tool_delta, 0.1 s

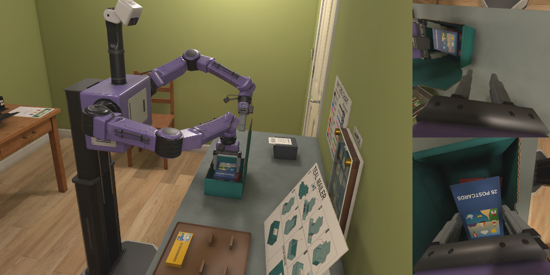R 103 721 1330, -1 100 -1, -98 0 19, 89. L 184 624 1549, -8 91 -42, 18 42 89, 40. Base. Camera 795, 1 40 92, 100 -2 0

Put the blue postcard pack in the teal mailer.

R496500537501499501489 L500499500 B500500500
